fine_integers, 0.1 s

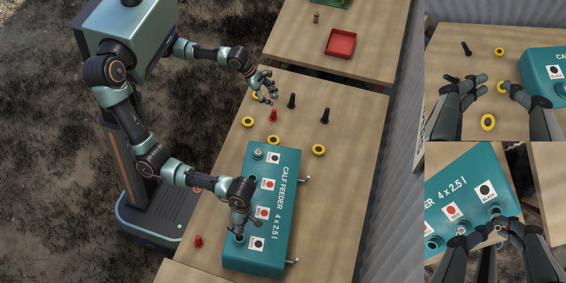R 544 -347 242, 1 0 -100, -30 -95 -1, 4, tips 0 -10 145, 12 11 147, -12 11 146. L 471 239 233, 65 0 -76, 0 -100 1, 26, tips 0 22 146, 12 -21 146, -12 -21 147. Base. Camera 745 -1005 1685, -24 53 -81, 93 37 -3
54437,-34709,24166,-30990,4822,-93,375,0,-1001,14523,1151,1114,14675,-1151,1054,14616,47068,23949,23335,29463,71,10782,2550,0,2172,14564,1152,-2096,14641,-1151,-2080,14676,0,0,0

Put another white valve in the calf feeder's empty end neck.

54399,-34621,22477,-31182,4849,-157,0,0,-242,14178,1151,427,14405,-1152,618,14486,47127,23972,23297,29469,70,10771,2562,0,2164,14558,1152,-2073,14636,-1152,-2090,14670,-15,-1,-2
